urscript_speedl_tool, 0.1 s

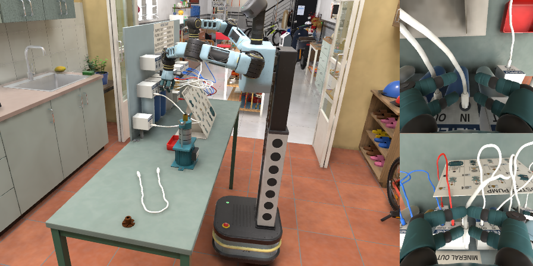R -31 336 1898, 0 100 0, -21 1 -98, 0, tips 19 -6 107, 19 7 107, -19 10 107, -19 -11 107. L -178 487 1705, -8 100 2, -22 0 -98, 25, tips 18 19 109, 19 -21 110, -19 -20 109, -19 20 109. Base. Camera 722, 1 40 92, 100 -3 0

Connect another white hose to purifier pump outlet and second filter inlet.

speedl(in_tool([0.001, 0.007, -0.002, 0.00, 0.00, 0.00]), a=5) # right
rq_move(255) # right
set_thumb([0.000, 0.000, 0.000]) # right
set_index([0.000, 0.000, 0.000]) # right
set_middle([0.000, 0.000, 0.000]) # right
set_ring([0.000, 0.000, 0.000]) # right
speedl(in_tool([0.107, 0.079, -0.097, 0.00, 0.00, 0.00]), a=5) # left
rq_move(204) # left
set_thumb([0.000, 0.000, 0.000]) # left
set_index([0.000, 0.000, 0.000]) # left
set_middle([0.000, 0.012, -0.001]) # left
set_ring([0.000, 0.000, 0.000]) # left
set_base([0.000, 0.000, 0.00])
